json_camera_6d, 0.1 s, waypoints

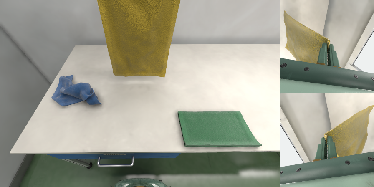R 125 -382 316, -1 -7 100, 1 100 7, 4. L -132 -380 315, 0 -7 100, 0 -100 -7, 4. Base. Head 0 52. Camera 1322, 0 -62 -79
{"right": {"position": [0.125, -0.382, 0.316], "rotation": [1.000, -0.013, 0.006, 0.012, 0.998, 0.066], "gripper": 0.004}, "left": {"position": [-0.132, -0.380, 0.315], "rotation": [-1.000, -0.001, 0.005, 0.000, -0.997, -0.073], "gripper": 0.004}, "base": [0.000, 0.000, 0.000], "head": [-0.001, 0.908]}

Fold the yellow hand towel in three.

{"right": {"position": [0.126, -0.337, 0.319], "rotation": [1.000, -0.012, 0.006, 0.011, 0.998, 0.066], "gripper": 0.000}, "left": {"position": [-0.133, -0.335, 0.318], "rotation": [-1.000, -0.003, 0.005, 0.002, -0.997, -0.073], "gripper": 0.000}, "base": [0.000, 0.000, 0.000], "head": [-0.003, 0.908]}
